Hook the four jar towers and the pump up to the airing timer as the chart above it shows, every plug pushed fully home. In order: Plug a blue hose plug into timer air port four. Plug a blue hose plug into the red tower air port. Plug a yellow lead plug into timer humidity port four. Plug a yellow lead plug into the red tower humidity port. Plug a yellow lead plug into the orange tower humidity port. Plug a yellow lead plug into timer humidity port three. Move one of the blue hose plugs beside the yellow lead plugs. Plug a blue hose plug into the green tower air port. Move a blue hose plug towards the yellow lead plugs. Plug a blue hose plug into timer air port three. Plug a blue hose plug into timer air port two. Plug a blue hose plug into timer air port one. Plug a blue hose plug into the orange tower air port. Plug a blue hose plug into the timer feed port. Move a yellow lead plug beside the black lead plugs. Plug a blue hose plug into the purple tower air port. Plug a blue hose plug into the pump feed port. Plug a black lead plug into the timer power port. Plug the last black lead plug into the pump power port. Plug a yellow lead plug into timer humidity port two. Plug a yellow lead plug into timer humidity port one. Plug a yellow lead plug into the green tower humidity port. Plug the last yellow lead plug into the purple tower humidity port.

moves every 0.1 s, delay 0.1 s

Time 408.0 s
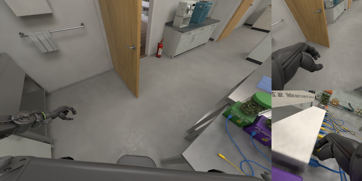C551 R712653261535592518547499411002t510533603i518540602m505556607r492534551l482533547e621592241 L408629313538593501501500400021t512478605i520444606m505444605r492466556l482467550e375535241 E504550

R494497492500492501500t503490502i501515503m500499499r500500503l500500501
R493496490500491502500t500497501i500512502r500500502e499500467
R494496492t499501500i500502500r500500502l500500501
Ri500498500l500500501
Ri500496500
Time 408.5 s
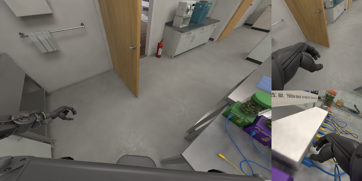C551 R709652258532593521555500416020t513523605i520558605m505554605r492534555l482533549e619593231 L407629313537593501501500400021t512478605i520444606m505444605r492466556l482467550e374536241 E504550

R499499500500499500500
Rl501500501
hold
hold
R495490496
R490481492500499500500
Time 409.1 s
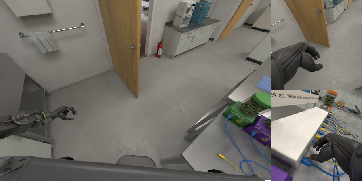C551 R709652258531593521556500417018t513524604i520555606m505554605r492534556l482533550e620593230 L407629313538593501501500400021t512478605i520444606m505444605r492466556l482467550e375536241 E504550

R480477482500496500500
R471478473500492500500
R462482464500488500500
R458486458500485500500t500499500i500502499m500502500
R456488455500484500500e461497428
